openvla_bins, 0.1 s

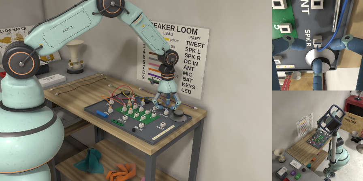R 147 83 1246, 3 92 39, 95 -15 27, 43, tips 0 -30 132, 27 15 132, -24 14 132. Base. Camera 603, 2 -92 -39

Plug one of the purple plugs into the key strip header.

128 119 124 128 120 124 80 128 128 128 128 128 128 128 128 128 128 128 128
